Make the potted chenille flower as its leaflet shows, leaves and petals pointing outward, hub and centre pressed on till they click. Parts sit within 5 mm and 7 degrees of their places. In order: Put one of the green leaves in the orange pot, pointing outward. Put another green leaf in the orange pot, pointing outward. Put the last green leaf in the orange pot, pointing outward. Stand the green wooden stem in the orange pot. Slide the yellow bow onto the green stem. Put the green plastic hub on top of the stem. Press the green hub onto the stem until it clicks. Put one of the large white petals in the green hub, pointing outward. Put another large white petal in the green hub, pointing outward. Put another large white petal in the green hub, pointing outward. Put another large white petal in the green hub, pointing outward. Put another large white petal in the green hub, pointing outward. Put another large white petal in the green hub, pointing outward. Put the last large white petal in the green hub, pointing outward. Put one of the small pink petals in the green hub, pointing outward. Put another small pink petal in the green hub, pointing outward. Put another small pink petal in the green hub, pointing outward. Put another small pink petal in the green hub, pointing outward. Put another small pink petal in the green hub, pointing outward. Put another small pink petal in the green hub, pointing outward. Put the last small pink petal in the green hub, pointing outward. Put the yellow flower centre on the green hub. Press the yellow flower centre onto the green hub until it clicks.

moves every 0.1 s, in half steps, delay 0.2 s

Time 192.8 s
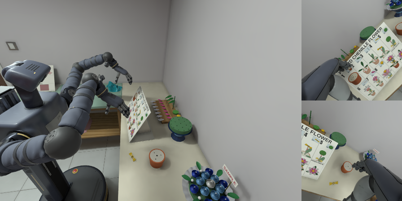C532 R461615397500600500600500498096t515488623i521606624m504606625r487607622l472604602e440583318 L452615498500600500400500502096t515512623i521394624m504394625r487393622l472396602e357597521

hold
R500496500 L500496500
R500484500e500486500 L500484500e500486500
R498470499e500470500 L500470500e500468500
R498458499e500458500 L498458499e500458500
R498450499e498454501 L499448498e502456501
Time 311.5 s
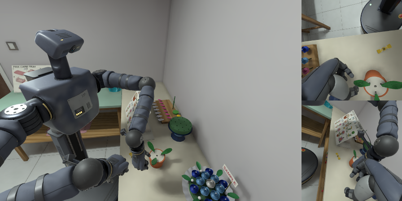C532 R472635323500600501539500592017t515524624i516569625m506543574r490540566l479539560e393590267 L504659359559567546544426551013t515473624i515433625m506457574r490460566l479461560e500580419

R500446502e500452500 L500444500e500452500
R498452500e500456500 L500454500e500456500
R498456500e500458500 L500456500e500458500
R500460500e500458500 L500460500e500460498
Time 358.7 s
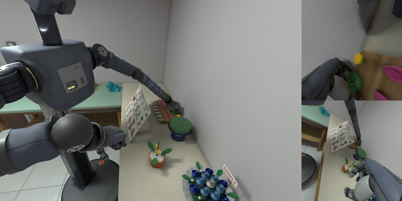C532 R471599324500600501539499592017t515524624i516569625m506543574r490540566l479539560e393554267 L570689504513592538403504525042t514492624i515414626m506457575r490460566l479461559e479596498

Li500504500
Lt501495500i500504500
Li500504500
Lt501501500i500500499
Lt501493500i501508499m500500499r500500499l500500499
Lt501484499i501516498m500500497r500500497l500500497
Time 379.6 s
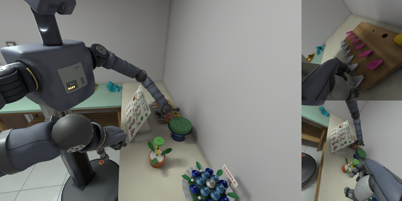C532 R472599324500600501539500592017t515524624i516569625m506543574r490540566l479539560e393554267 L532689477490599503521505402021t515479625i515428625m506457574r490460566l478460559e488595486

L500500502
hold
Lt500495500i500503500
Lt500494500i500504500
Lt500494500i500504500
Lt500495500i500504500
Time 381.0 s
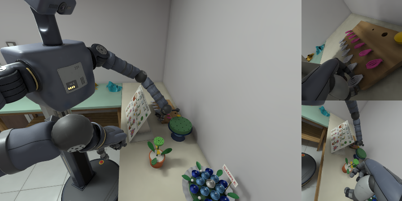C532 R472599324500600501539500592017t515524624i516569625m506543574r490540566l479539560e393554267 L532690477491600503521505402013t515472624i515432625m506457572r490460563l479460557e488596485

L500492500
L500484500
L500478500
L498476498500502500500
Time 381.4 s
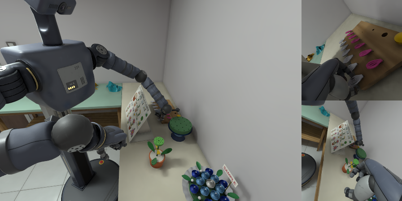C532 R472599324500600501539500592017t515524624i516569625m506543574r490540566l479539560e393554267 L532690477491600503521505402013t515472624i515432625m506457570r490460563l479460557e488595486

L497468494500510500500
L497458488500520500500
L496438480500534500500
L495420470500544500500e502452540
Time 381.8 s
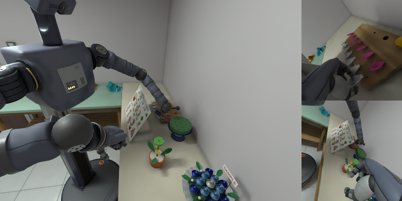C532 R472599324500600501539500592017t515524624i516569625m506543574r490540566l479539560e393554267 L532685477491600503519505402012t515472624i515432625m506457570r490460563l479460557e488592490

L494412464500550502500e502450536
L498412458500554502500e501454530
L501418450500556502500
L506426441500556504500
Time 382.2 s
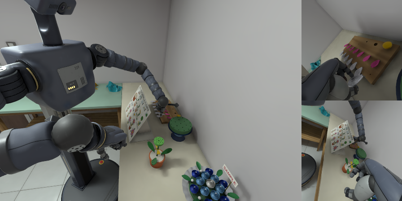C532 R472599324500600501539500592017t515524624i516569625m506543574r490540566l479539560e393554267 L531668471492600506487505401012t515471624i515432625m506457570r490460563l479460557e488583498

L515442428501554508500
L519456416503552508500
L516466406503552506500
L510470404502554502500e526492461
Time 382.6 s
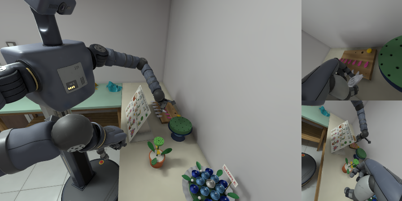C532 R471599324500600500539500592017t515524624i516569625m506543574r490540566l479539560e394554267 L533651458492599510447504415012t515471624i515432625m506457570r490460563l479460557e489577499

L502470405502554498500e524490463
L494468406499554494500e521492468
L491468408497554494500e515494474
L489468409497554492500e514492476
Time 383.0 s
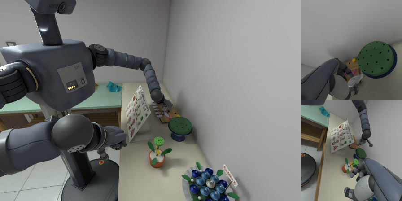C532 R472599324500600501539500592017t515524624i516569625m506543574r490540566l479539560e393554267 L535644438495599515418505443012t515471624i515432625m506457570r490460563l479460557e495575491

L487468409497554492500e515488474
L485468409500554496500
L484464405504550500500
L480464408506546503500
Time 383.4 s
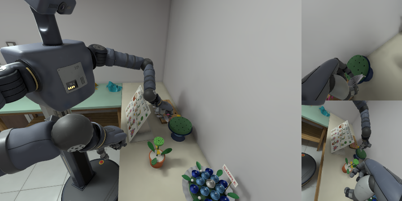C532 R472599324500600500539500592017t515524624i516569625m506543574r490540566l479539560e393554267 L533637417507599513402509481012t515471624i515432625m506457570r490460563l479460557e499573485

L469472417509544507500
L459486434509542509500e514486462
L470512463505526508500e506498481
L487532487498510504500e499510492
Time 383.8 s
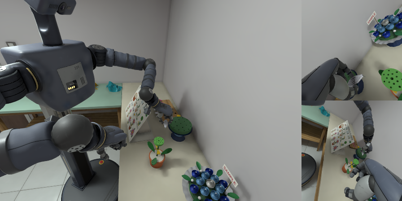C532 R472599324500600501539500592017t515524624i516569625m506543574r490540566l479539560e393554267 L528630398509598515402507518012t515471624i515432625m506457570r490460563l479460557e503571475

L496528500
hold
L500500502500500500500
hold
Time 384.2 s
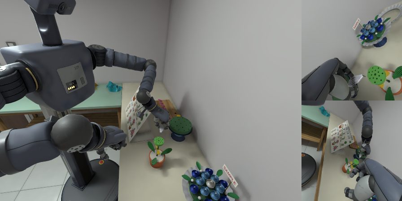C532 R471599324500600501539500592017t515524624i516569625m506543574r490540566l479539560e393554267 L524634392508598516405503530012t515471624i515432625m506457570r490460563l479460557e504572472

L500500500
L500512500500496498500
L498522500500492498500
L496522500
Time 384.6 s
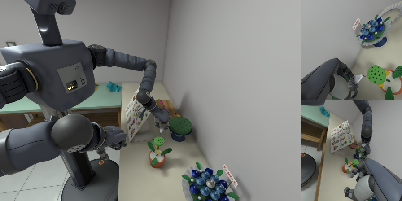C532 R471599324500600501539499592017t515524624i516569625m506543574r490540566l479539560e393554267 L524634393508598516405503530012t515471624i515432625m506457570r490460563l479460557e503572472

L498516500500498500500
L500512498
L500510500
L498510500
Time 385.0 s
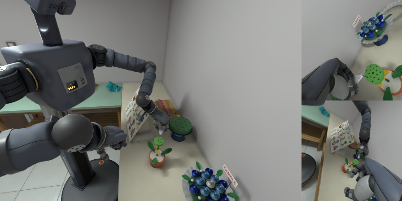C532 R472599324500600501539500592017t515524624i516569625m506543574r490540566l479539560e393554267 L524639393508598516404504526012t515471624i515432625m506457570r490460563l479460557e503575471

L500510500
L500510500
L500508500
hold
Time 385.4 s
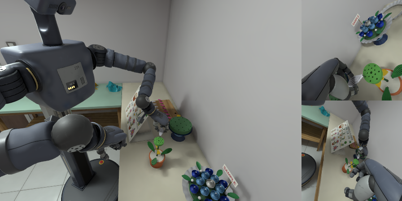C532 R472599324500600501539500592017t515524624i516569625m506543574r490540566l479539560e393554267 L524641393508598516404504526012t515471624i515432625m506457570r490460563l479460557e503576471

hold
hold
L500504502
L500508502
hold
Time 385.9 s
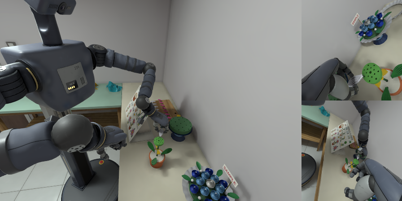C532 R472599324500600501539500592017t515524624i516569625m506543574r490540566l479539560e393554267 L524642392508598516404504526012t515471624i515432625m506457570r490460563l479460557e503576470

hold
hold
Lt500499500
Lt500501500i500501500
Lt500502500i500498500
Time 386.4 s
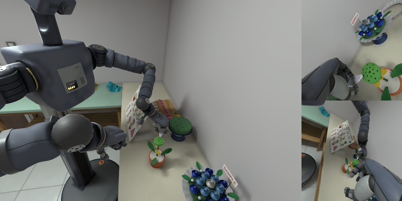C532 R472599324500600501539500592017t515524624i516569625m506543574r490540566l479539560e393554267 L524643393508598516404504526012t515471624i515432625m506457570r490460563l479460557e502577471

Lt500503500i500497500
Lt500503500i500496500
Lt500504500i500498500m500500501r500500501l500500501
Li500499500m500500502r500500502
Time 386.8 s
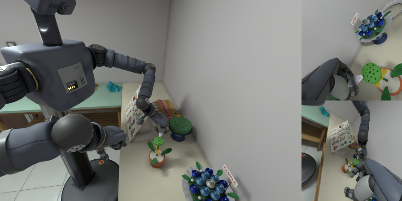C532 R472599324500600501539500592017t515524624i516569625m506543574r490540566l479539560e393554267 L524643393508598516404504526014t515473624i515431625m506457570r490460563l479460557e502577471

Ll500500502
L500492498t500501500m500500502r500500502
L498478498m500500502
L498470500
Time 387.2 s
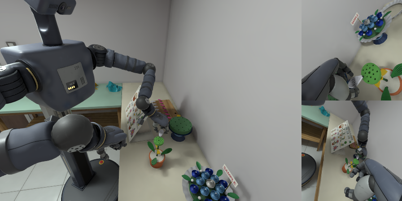C532 R472599324500600501539500592017t515524624i516569625m506543574r490540566l479539560e393554267 L524643393508598516404504526019t515477624i515429625m506457572r490460565l478461558e502577471

L503472506
L511478527498494504500e499480526
L522486560495482509500e489482553
L529492585491468511500e481484570
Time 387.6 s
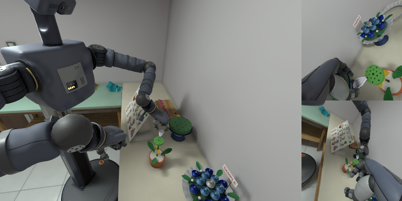C532 R471599324500600501539499592017t515524624i516569625m506543574r490540566l479539560e393554267 L524638393508598516404504526019t515477624i515428625m506457574r490460566l478460559e503575471

L526494598487456509500e476486575
L520492600488450505500
L512494599492448503500
L506500598494446499500
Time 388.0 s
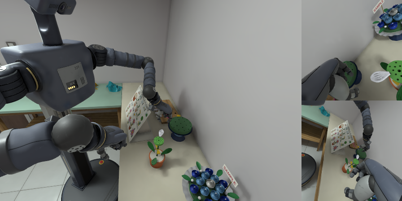C532 R472599324500600501539500592017t515524624i516569625m506543574r490540566l479539560e393554267 L529635412498600509400498499019t515477624i515428625m506457574r490460566l478460559e499571485

L500504599498444496500
L498508599502444496500
L498514597502444498500e477492534
L498524595502444500500
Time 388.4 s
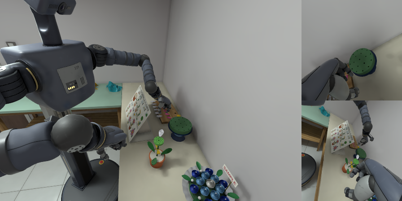C532 R471599324500600501539499592017t515524624i516569625m506543574r490540566l479539560e393554267 L530635433497600503409498459019t515477624i515428625m506457574r490460566l478460559e492570498

L501530590502442500500
L501538584502442502500
L500546580502442504500
L500552578502442504500
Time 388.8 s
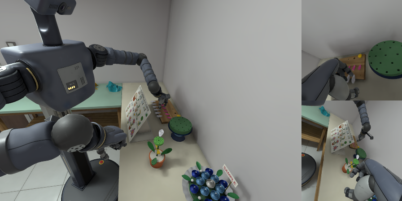C532 R471599324500600501539499592017t515524624i516569625m506543574r490540566l479539560e393554267 L530641454496600502434499424019t515477624i515428625m506457574r490460566l478460559e487570505

L502554576500442504500
L502558574500444504500e496514498
L504562574502444502500e499514494
L503568570504446502500
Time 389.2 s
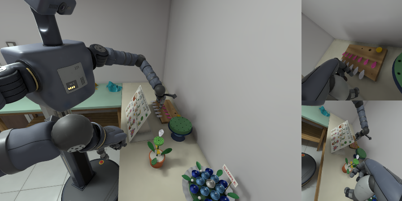C532 R472599324500600501539499592017t515524624i516569625m506543574r490540566l479539560e393554267 L530651469493600501468498405019t515477624i515428625m506457574r490460566l478460559e485573507

L503574568506448501500
L502572554508460499500
L500568534506476499500
L497550514504490500500
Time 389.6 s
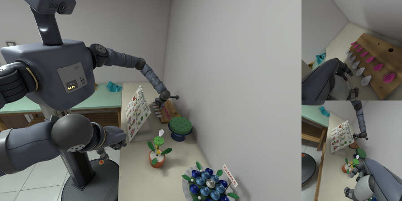C532 R471599324500600500539500592017t515524624i516569625m506543574r490540566l479539560e393554267 L531666484491600500509501400019t515477624i515428625m506457574r490460566l478460559e485578504

L498522504
hold
hold
hold
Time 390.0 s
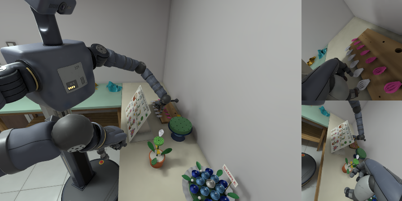C532 R472599324500600501539500592017t515524624i516569625m506543574r490540566l479539560e393554267 L531677489491600502520504402019t515477624i515428625m506457574r490460566l478460559e486584500

L498522500t501502500i500499500
L496544500
L496550498
L496546498
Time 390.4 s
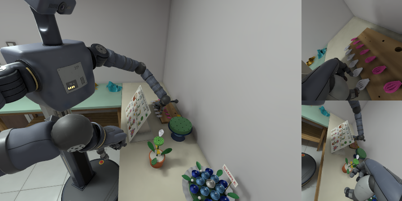C532 R471599324500600501539500592017t515524624i516569625m506543574r490540566l479539560e393554267 L530680489491600502520504402020t515478624i515428625m506457574r490460566l478460559e486585499

L496538500e504516481
L498526502
L500512500
hold
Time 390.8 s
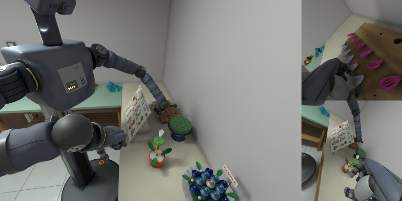C532 R472599324500600501539500592017t515524624i516569625m506543574r490540566l479539560e393554267 L529689489491600502520504402022t515479624i515427625m506457574r490460566l478460559e486590495

L500500500
hold
Lt500496500i500504500
Lt500495500i500505500
Li500505500
Lt500496500i500505500
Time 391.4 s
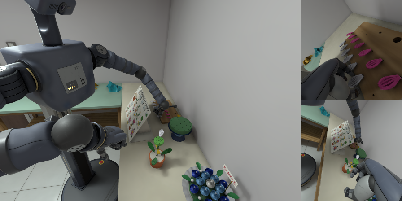C532 R472599324500600501539500592017t515524624i516569625m506543574r490540566l479539560e393554267 L529690489491600502520504402019t515477624i515429626m506457574r490460566l478460559e486591494

Lt500496500i500506500
Lt500498499i500503499
Lm500500498r500500498l501500499
Ll501500498
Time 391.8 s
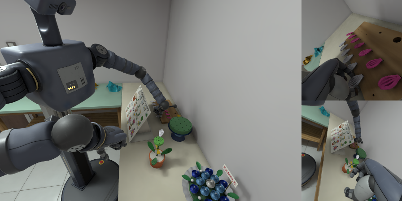C532 R472599324500600501539500592017t515524624i516569625m506543574r490540566l479539560e393554267 L529690489491600502520504402014t516474625i515433626m506457574r490460566l478460559e486591494

Lt500497500i500502500m500500497r500499498
hold
hold
L500492500i500503499r500500499
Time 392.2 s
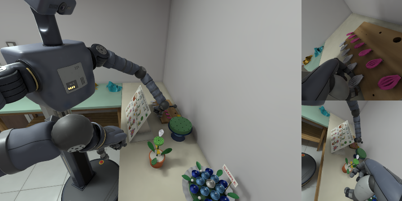C532 R472599324500600501539500592017t515524624i516569625m506543574r490540566l479539560e393554267 L529690489491600502520504402014t516474624i515433625m506457571r490460564l479460557e486591494

L500482500
L500478500
L500478496500500498500t499496499l500500499
L498476480496504498500
